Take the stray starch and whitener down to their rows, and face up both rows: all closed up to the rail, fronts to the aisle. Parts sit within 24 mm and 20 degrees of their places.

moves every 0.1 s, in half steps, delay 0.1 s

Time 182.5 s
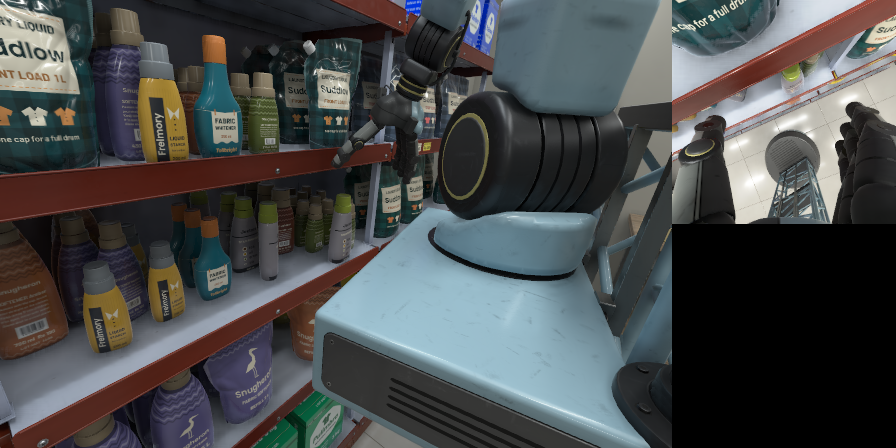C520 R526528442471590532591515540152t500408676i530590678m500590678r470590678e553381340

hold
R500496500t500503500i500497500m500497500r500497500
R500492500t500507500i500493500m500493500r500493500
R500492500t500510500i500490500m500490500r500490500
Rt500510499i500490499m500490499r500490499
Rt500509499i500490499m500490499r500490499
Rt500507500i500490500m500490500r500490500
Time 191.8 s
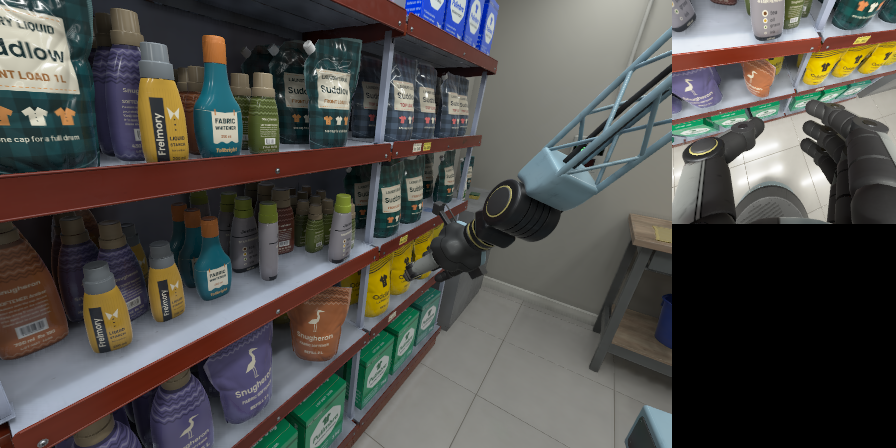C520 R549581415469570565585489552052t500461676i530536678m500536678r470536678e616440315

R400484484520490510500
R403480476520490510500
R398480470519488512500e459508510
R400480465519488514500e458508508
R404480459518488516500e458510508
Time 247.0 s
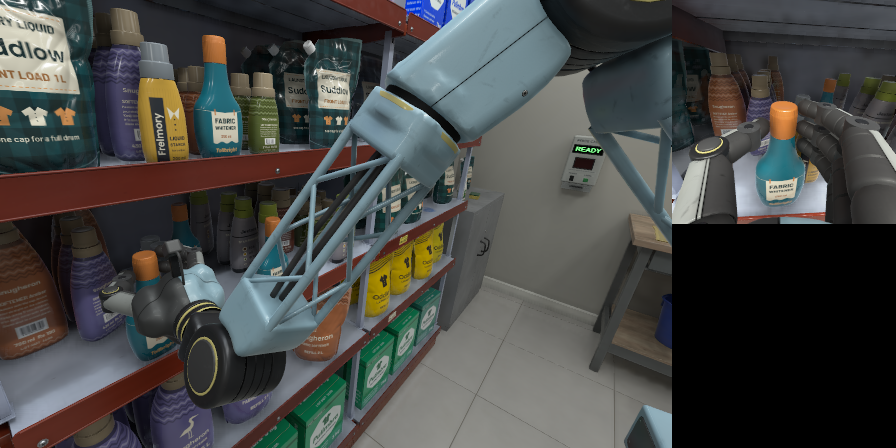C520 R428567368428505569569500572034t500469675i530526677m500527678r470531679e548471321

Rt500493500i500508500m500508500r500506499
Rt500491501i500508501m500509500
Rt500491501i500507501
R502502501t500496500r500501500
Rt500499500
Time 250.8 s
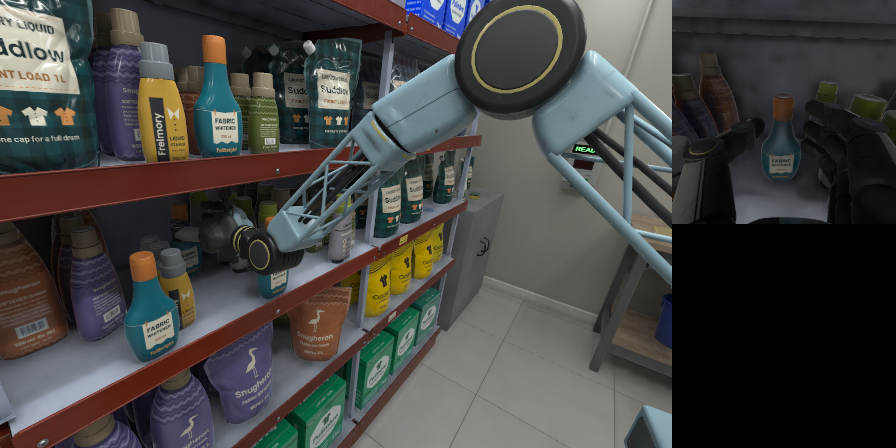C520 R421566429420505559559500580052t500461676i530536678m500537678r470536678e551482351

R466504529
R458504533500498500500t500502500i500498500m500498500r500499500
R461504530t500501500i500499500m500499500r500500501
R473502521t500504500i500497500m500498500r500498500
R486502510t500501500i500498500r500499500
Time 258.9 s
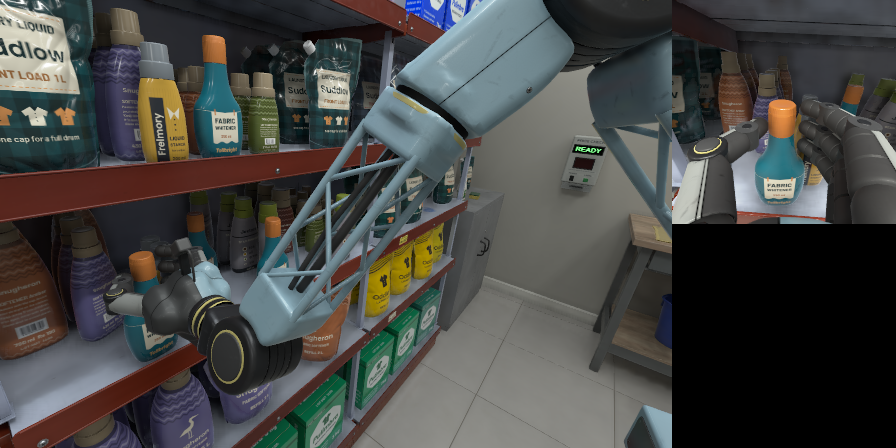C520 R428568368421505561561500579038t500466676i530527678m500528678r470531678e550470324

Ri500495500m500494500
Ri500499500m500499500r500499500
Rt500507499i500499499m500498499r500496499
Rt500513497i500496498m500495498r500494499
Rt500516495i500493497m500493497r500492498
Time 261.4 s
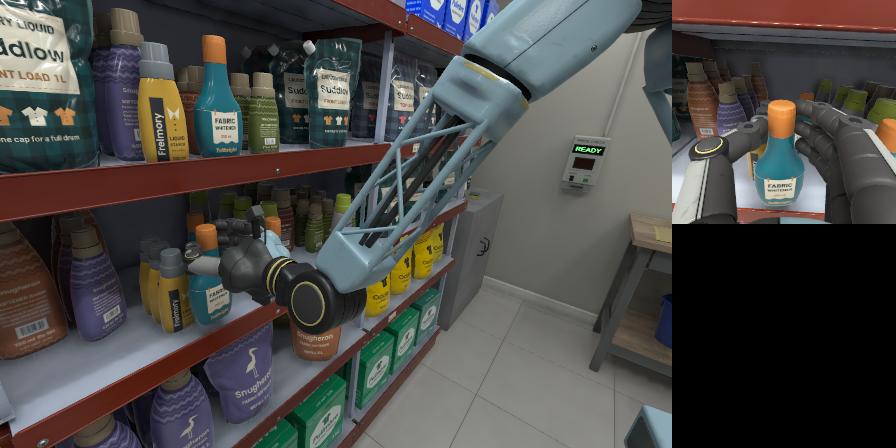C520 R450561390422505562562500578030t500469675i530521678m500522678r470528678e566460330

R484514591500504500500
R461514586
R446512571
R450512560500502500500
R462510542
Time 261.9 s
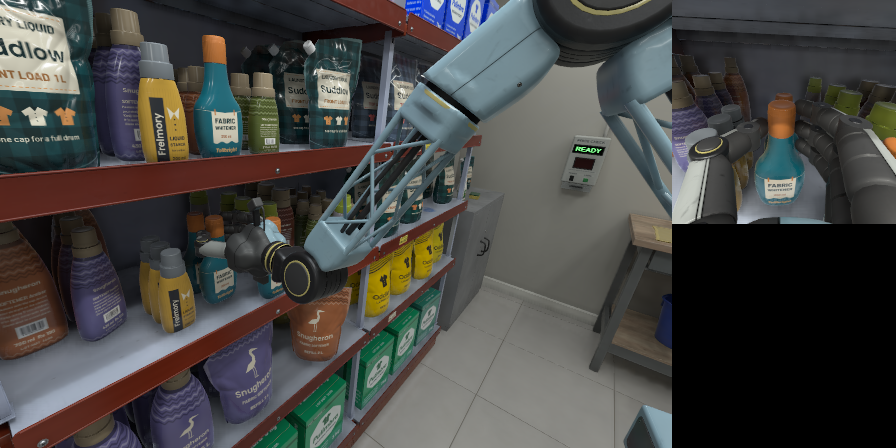C520 R441564411423505564564500577030t500469675i530521678m500522678r470528678e560468340

R475510528e476522509
R487512515
R495514503t500510498i500494498m500493498r500495499
R497508497t500503499i500498499m500498499r500498499
R495502494t500499500i500501500m500501500r500501500
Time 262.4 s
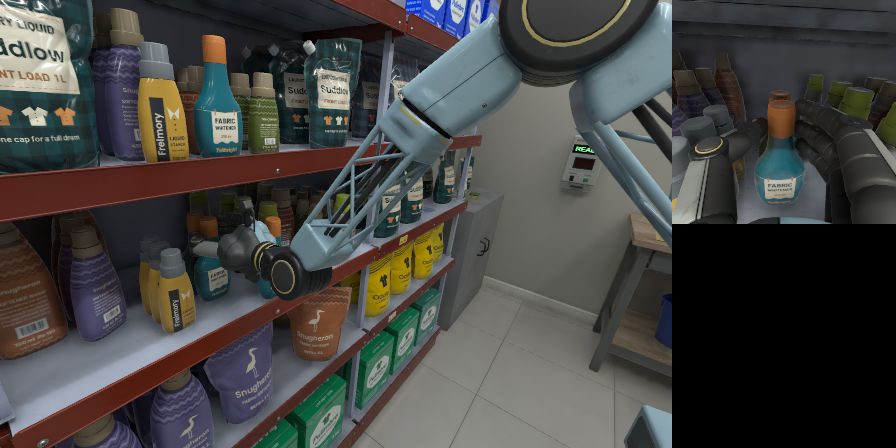C520 R437567414423505564564500577032t500468676i530521678m500523678r470529678e556472342

R495500494
Ri500501500m500501500r500501500
Rt500499500i500501500m500501500r500501500
R501502498t500497500i500503500m500503500r500503500
Rt500492500i500509500m500509500r500507500
Rt500492500i500512499m500512499r500509499
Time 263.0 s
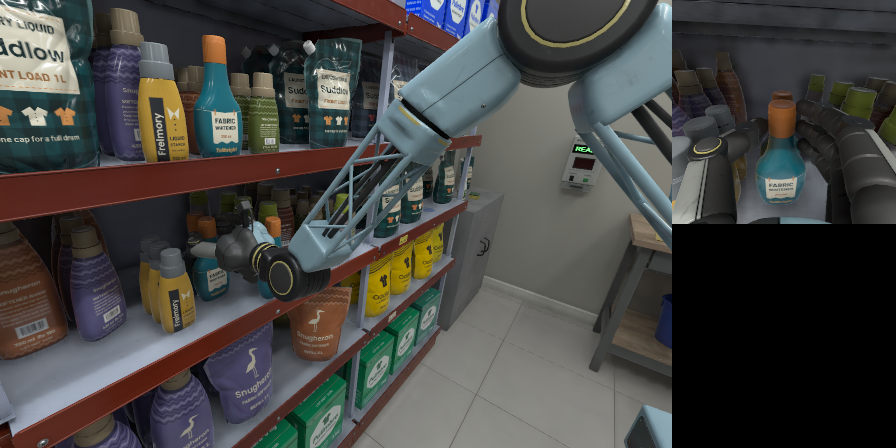C520 R437568414423505564564500577038t500465676i530525679m500526679r470532678e556472342

Rt500495500i500511499m500509499r500505499
Rt500499500i500506500r500501500
R500500500t500501500i500503500r500498500
hold
hold
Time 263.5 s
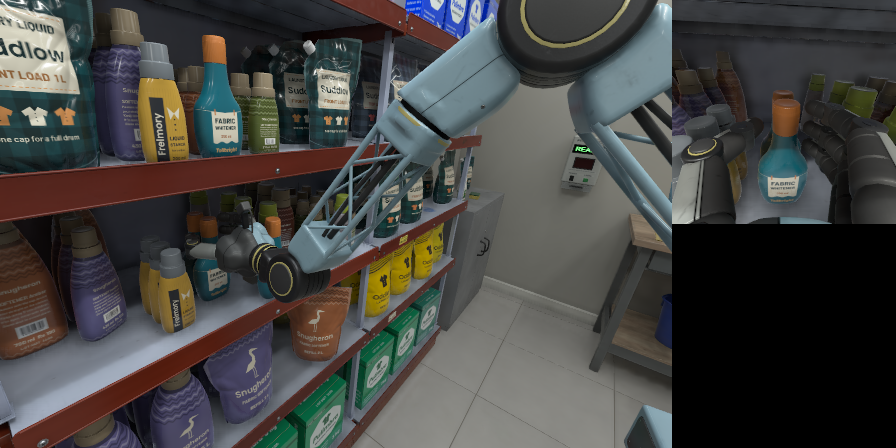C520 R437568414423505564564500577053t500460676i530536678m500537678r470537678e556472342

R501498498t500501500
R510496488500502500500
R524494476500504500500
R545490457500506500500
R560486448500508500500
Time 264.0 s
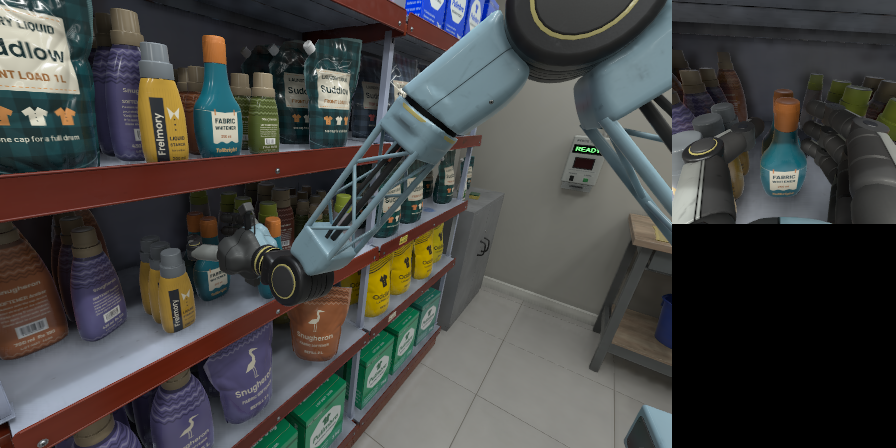C520 R441567409425505566566500575053t500461676i530537678m500537678r470537678e558469339

R575488446500508500500
R587490456502508501500
R596494480
R600496502500504500500
R595498525
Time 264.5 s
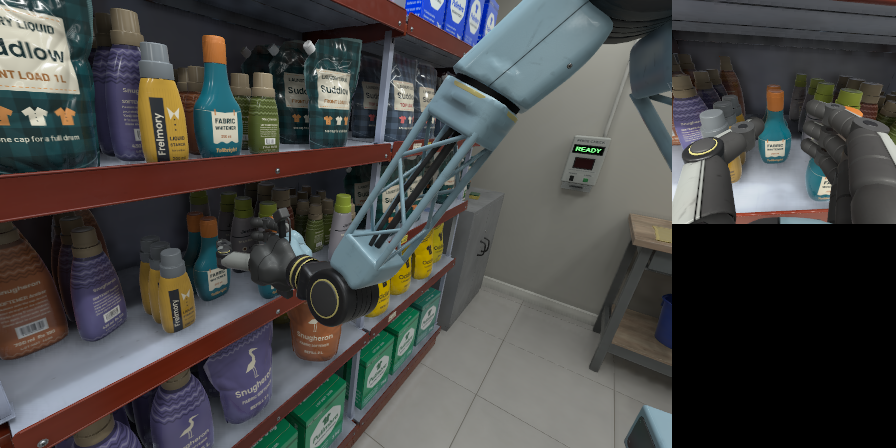C520 R466564402428505570570500572053t500461676i530537678m500537678r470537678e568460333

R582502538500500500500
R558504543500498500500
R534504538500496500500
R516502522
hold
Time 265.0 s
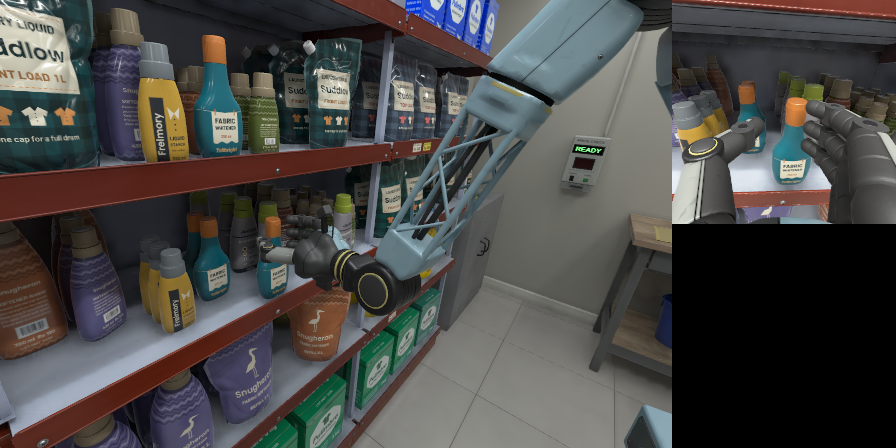C520 R476565410427505568568500573053t500461676i530537678m500537678r470537678e574458337

hold
hold
R496502513500498500500
R493504529500494500500
R487508542500490500500
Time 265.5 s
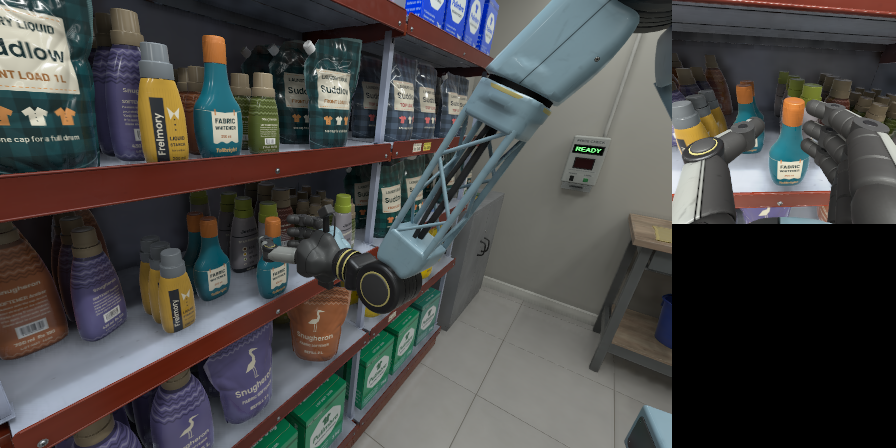C520 R476565412426505567567500574053t500461676i530537678m500537678r470537678e574459339

R483508547500488500500t500501500i500498500m500499500r500499500
R481508540500490500500t500500501i500499500m500501500r500501500
R482506530500492500500t500504500i500498500m500498500r500499500
R490504513t500501500m500499500
Ri500499500m500500501r500500501
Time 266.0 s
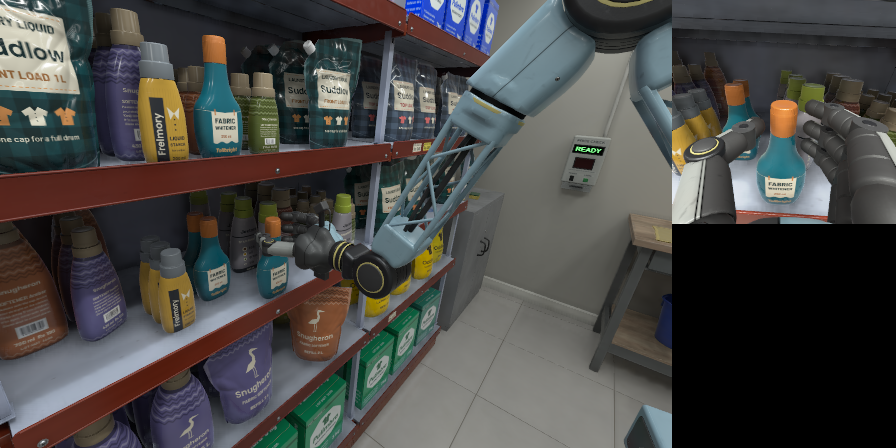C520 R471567420421505561561500579050t500463676i530535678m500536678r470536678e573462345

Rt500506499i500497500m500497500r500497500
Rt500502500i500499500m500499500r500499500
Rt500504500i500496500m500496500r500496500
Rt500506500i500493500m500493500r500493500
Rt500509500i500490500m500490500r500490500
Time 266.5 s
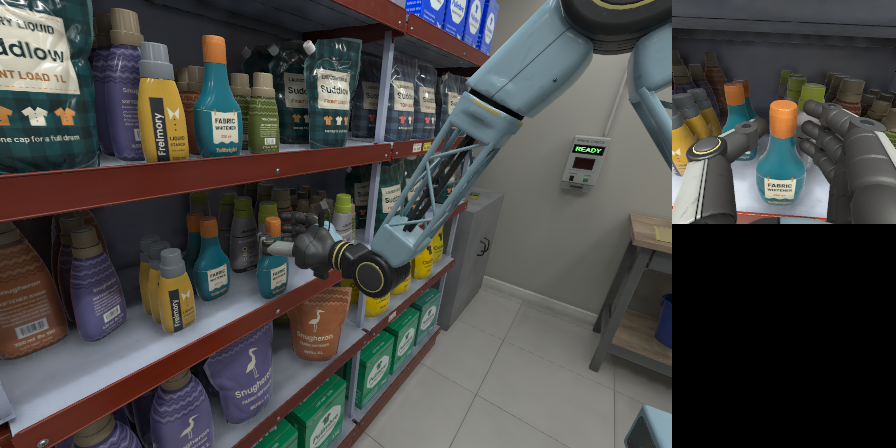C520 R471567420421505561561500579042t500467676i530531678m500532678r470532678e573462345

Rt500511500i500489500m500489500r500489500
Rt500499500i500490500m500489500r500501500
Rt500504498i500500499m500500499r500496498
Rt500511496i500499498m500499498r500494497
Rt500518494i500498498m500498498r500492498
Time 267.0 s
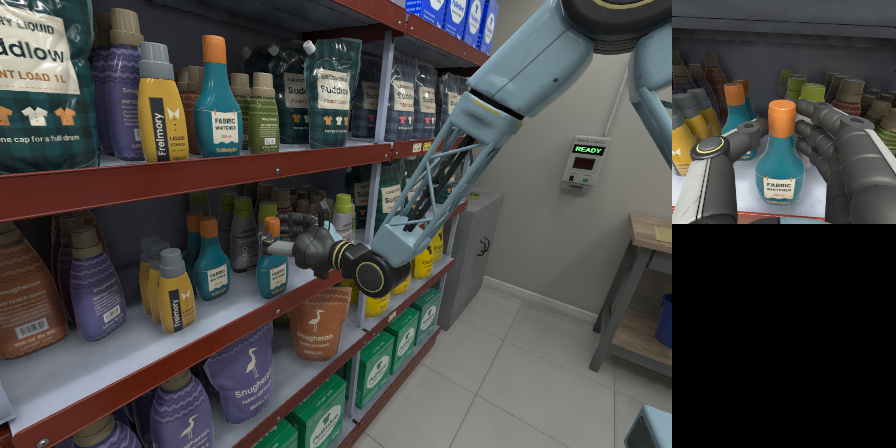C520 R472567420421505561561500579032t500469676i530524678m500525678r470530678e573462345

Rt500516495i500496498m500496498
Ri500494498m500494498r500491498
R500496500
R500494500
R500490500
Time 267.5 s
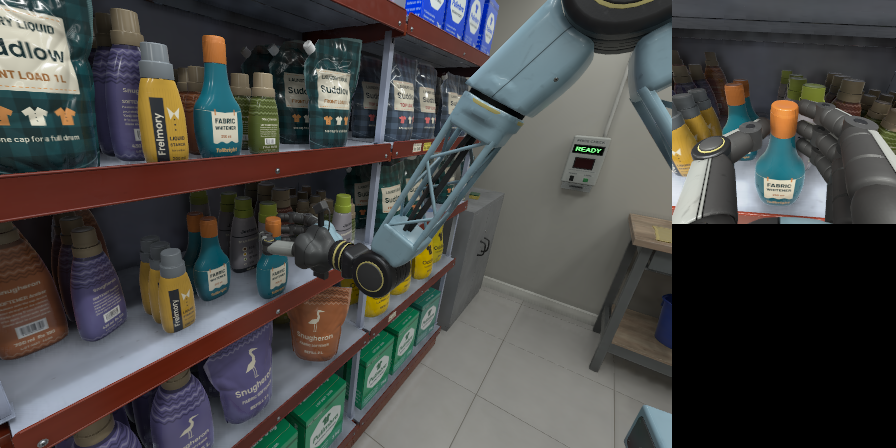C520 R471567420421505561561500579031t500471675i530525677m500526677r470530678e573462345

R500486500
hold
hold
R500496500
hold
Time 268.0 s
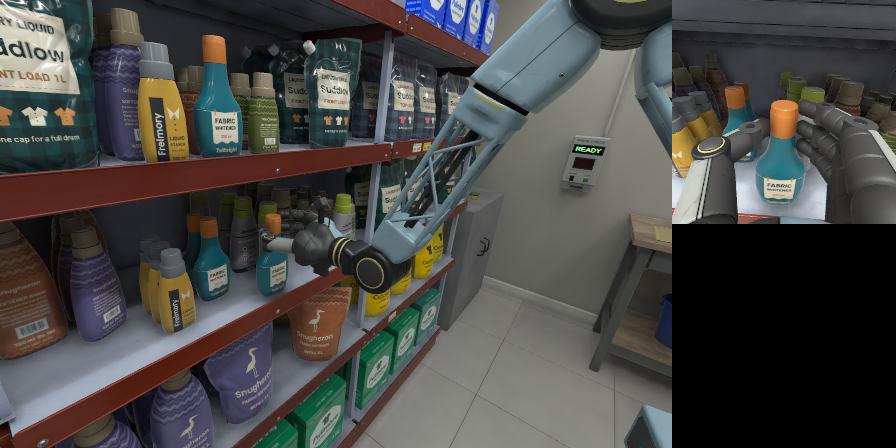C520 R471565420421505561561500579031t500471675i530525677m500526677r470530678e574461344

hold
hold
R488496492
R472492481500502500500
R454492460500504500500
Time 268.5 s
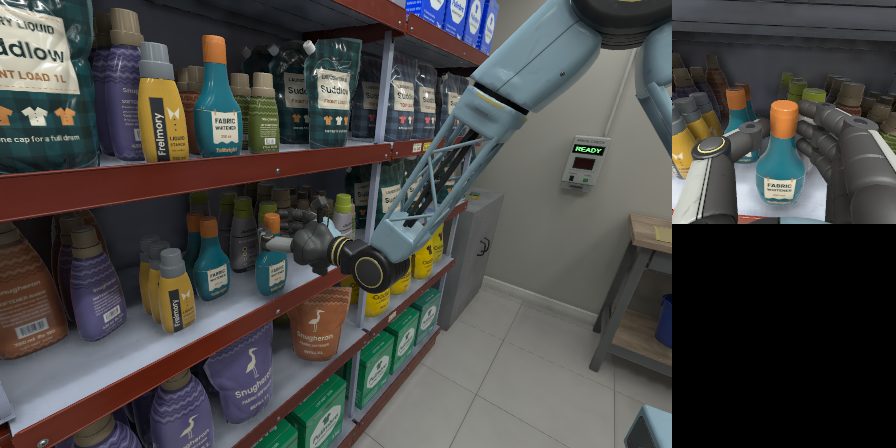C520 R469565419421505562562500579031t500471675i530525677m500526677r470530678e573461343

R442494444500506500500
R433498439500508500500
R431500447e456514467
R435504467500506500500
R443504488
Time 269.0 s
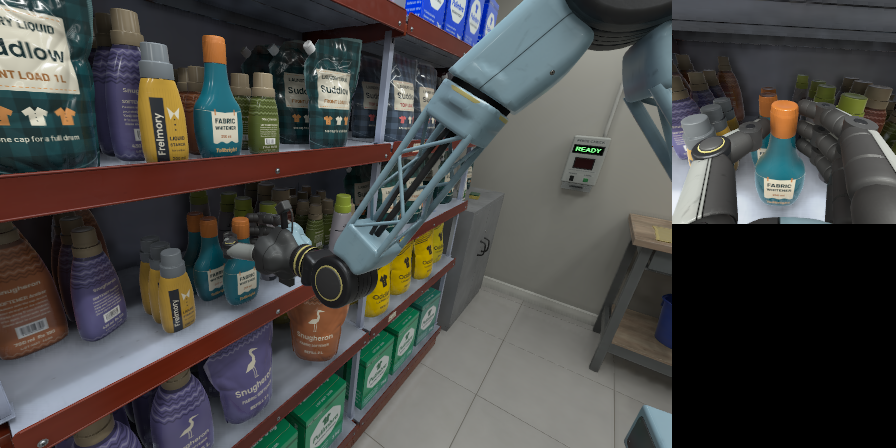C520 R453565407425505565566500576031t500471675i530525677m500526677r470530678e564464336

R459506504
R475508507
R489510503
R494510500t500510497i500495499m500496499r500492498
R497508497t500504499i500498500m500499500r500497500
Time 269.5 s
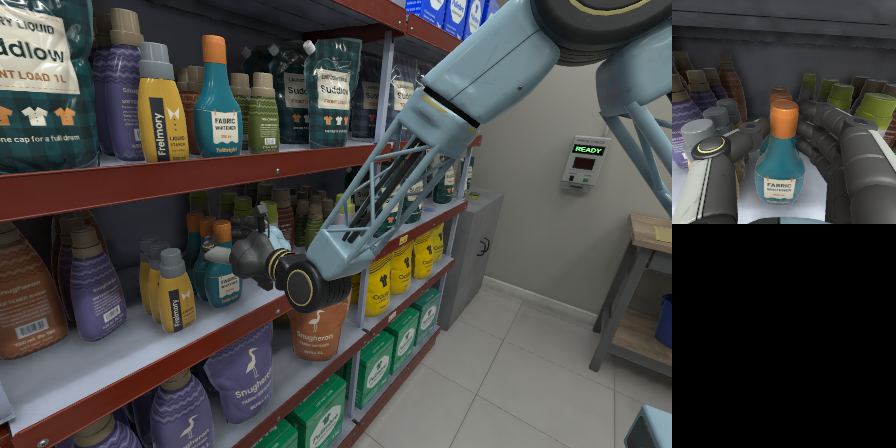C520 R446567407425505566566500575031t500471675i530525677m500526677r470530678e559467337

R497504495500502500500t500499500i500501500m500501500r500501500
hold
R499500497t500499500i500501500m500501500r500501500
Ri500501500m500501500
Rt500497500i500503500m500503500r500503500
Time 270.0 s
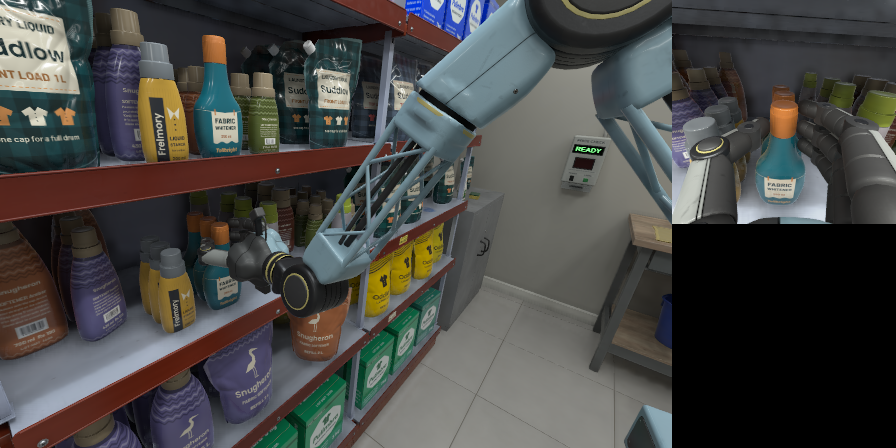C520 R446567406426505567567500574035t500469676i530526678m500527678r470532679e558468337

Rt500493500i500508500m500508500r500506500
Rt500491500i500509500m500508500
R508496496m500506500
R517486484t500497500i500504500r500500499
R533468468
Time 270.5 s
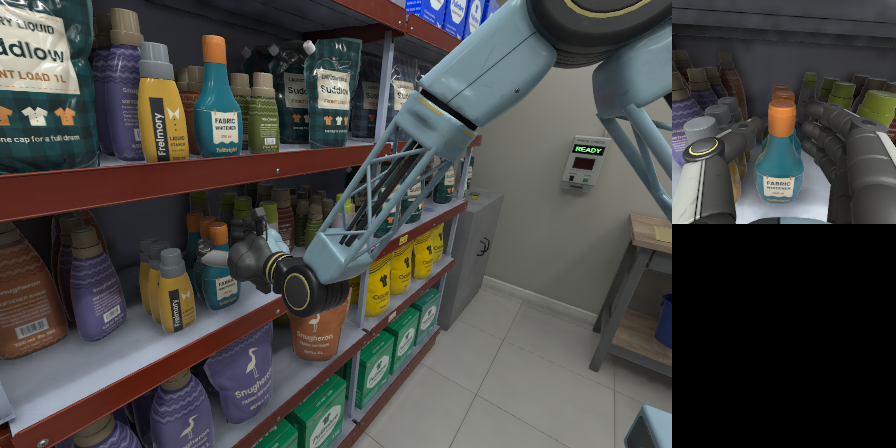C520 R447567405426505567567500574052t500460676i530535678m500536678r470537678e560466336

R545450451t500501500m500501500
R553436439500502500500
R552428433
R549420431500502500500
R542412438
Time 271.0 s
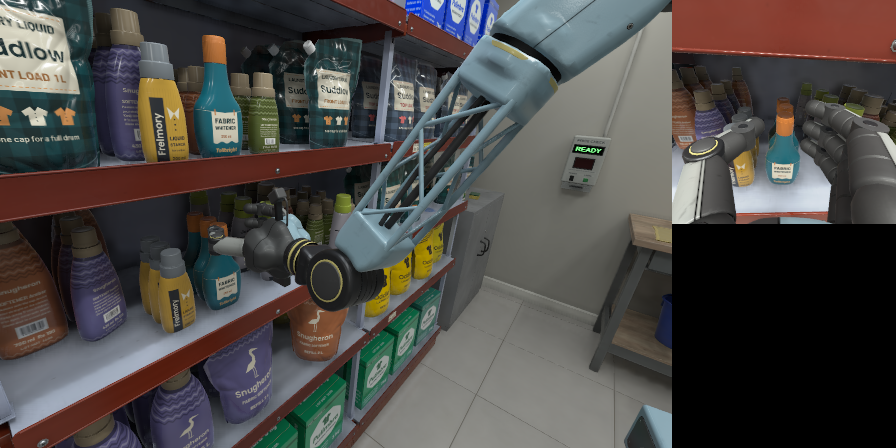C520 R459551391426505567567500574052t500461676i530536678m500536678r470536678e576453324

R532402445
R521396454498500499500
R512390462499498497500
R507388464497498497500
R504386468497496497500
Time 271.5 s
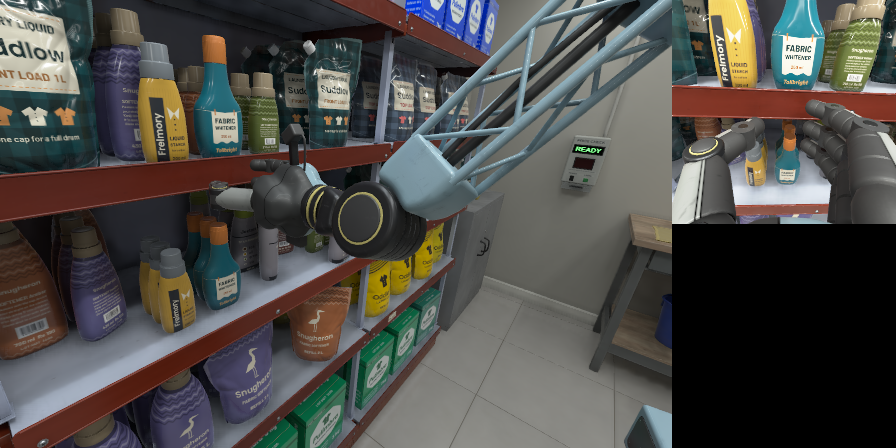C520 R465525379426507567567500574052t500461676i530536678m500536678r470536678e599442310

R503386470495496496500
R505388472495496494500
R505390472497496495500
R502406473497496495500
R502430482497498497500
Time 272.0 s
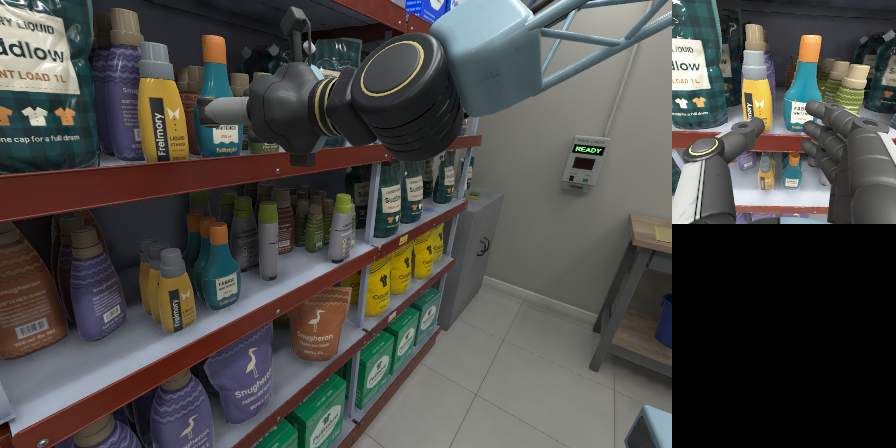C520 R465498372424512564564500577052t500461676i530536678m500536678r470536678e618438300

R499456489497498497500
hold
hold
hold
hold
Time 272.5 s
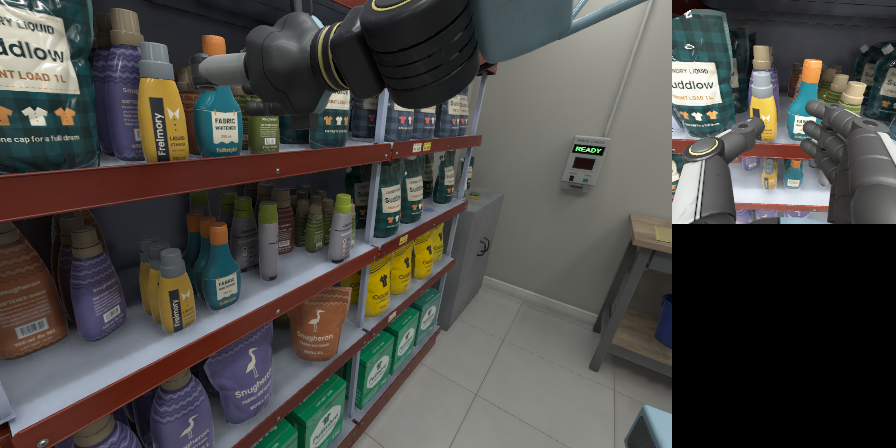C520 R465492370424514563564500577052t500461676i530536678m500536678r470536678e622438298

hold
hold
hold
R501500503
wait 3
R484492499503502503500
R465482499506504506500
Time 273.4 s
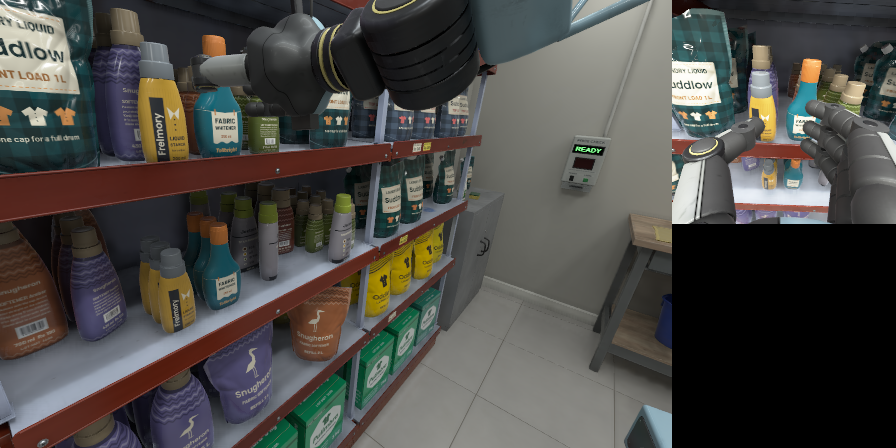C520 R465492371424514563564500577052t500461676i530536678m500536678r470536678e621438299

R439474502508504509500
R428466503507506511500
R434468504
R450478505503504503500
R475488505
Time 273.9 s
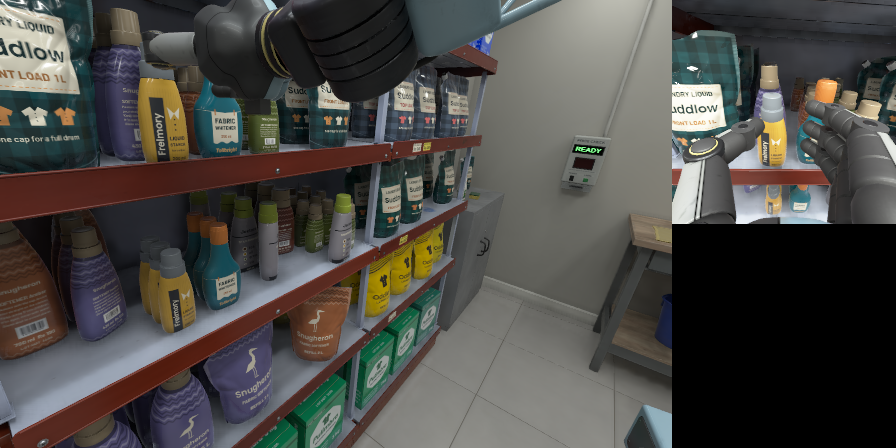C520 R450485371426506567567500574052t500461676i530536678m500536678r470536678e607440304

R491494501
hold
hold
hold
R489498507
R475496513500502500500
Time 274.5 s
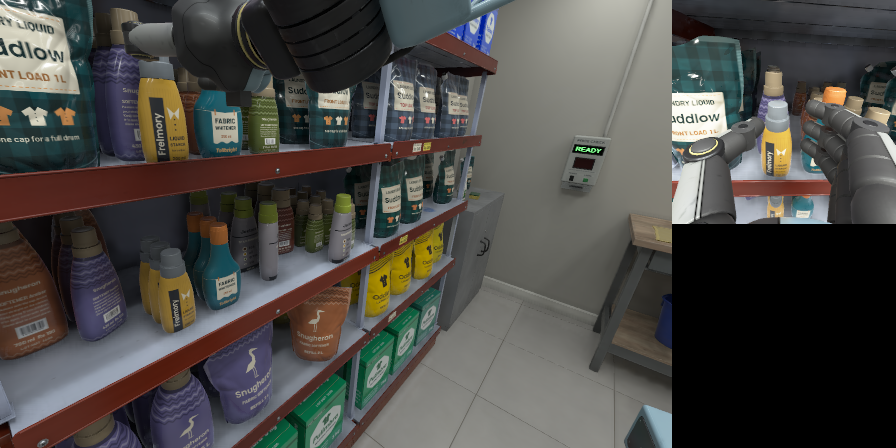C520 R447484372426505567567500574052t500461676i530536678m500536678r470536678e606440304

R459494523
R452494525500504500500t500502500i500499500m500499500r500499500
R461494524t500501500i500500501m500500501r500500501
R470496516t500505499i500498500m500498500r500498500
R485496508t500501500i500499500m500499500r500499500
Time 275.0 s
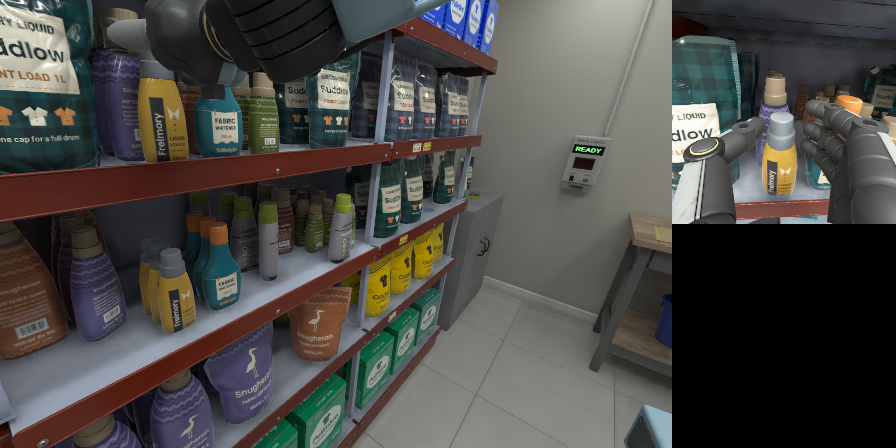C520 R438483377428505569569499572051t500462676i530536678m500536678r470536678e596443308

Rt500501500
R502500501t500506499i500496499m500496499r500496499
Rt500501500i500499500m500498500r500499500
Rt500503500i500496500m500496500r500496500
Rt500505501i500494501m500494501r500494501
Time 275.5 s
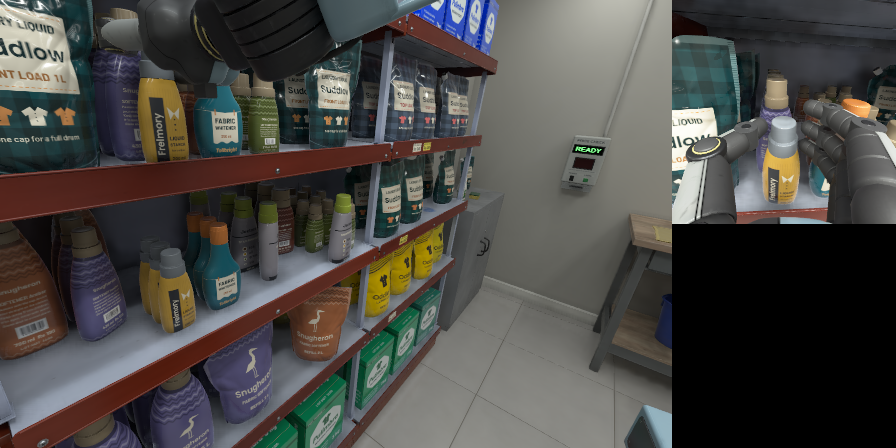C520 R437483378428505569569500572044t500466675i530533678m500533678r470533678e596443308

Rt500509500i500490500m500491500r500490500
Rt500511500i500489500m500489500r500493500
Rt500501500i500497500m500497500r500499500
Rt500505498i500501499m500498499r500496498
Rt500511496i500499499m500495498r500492498
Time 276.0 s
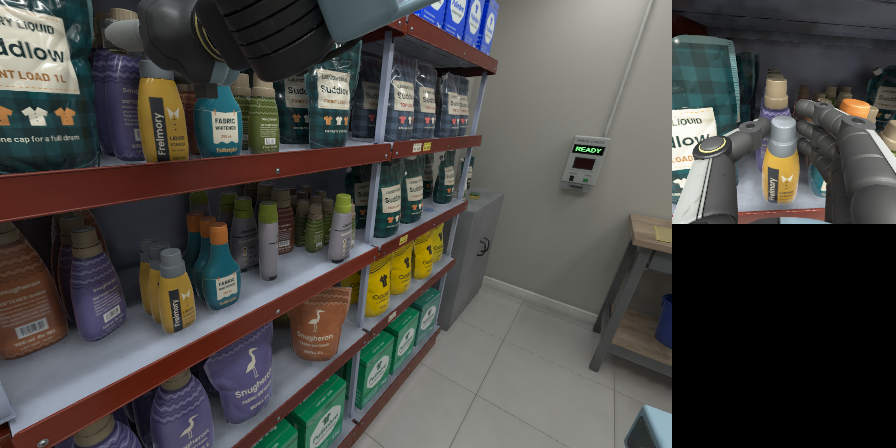C520 R437483378428505569569499572034t500470676i530524678m500527679r470530679e596443308

Rt500515494i500496498m500493497r500490497
R500496500t500514495
R500492500t500514495i500496499m500491497r500489497
R500488500t500513496
R500488500i500499500
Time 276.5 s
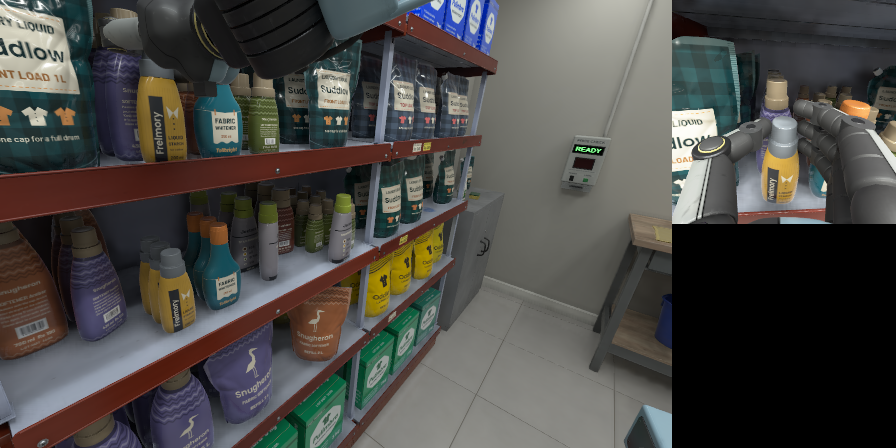C520 R437482378428505569569499572032t500472675i530519676m500527678r470530678e596443308

R500492500
R500496500
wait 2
R502498501
hold
R502496501
hold
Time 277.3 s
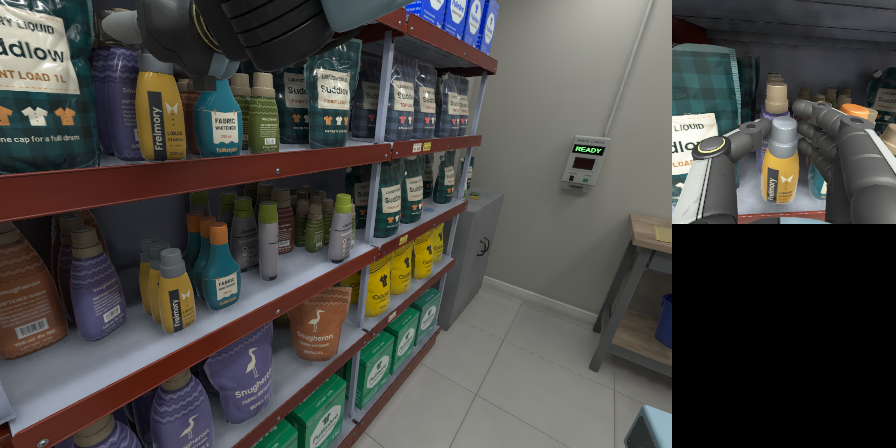C520 R437481378428505569569500572032t500472675i530519676m500527678r470530678e596443308

hold
hold
R513490492
R525480481500498500500
R541474469500496500500
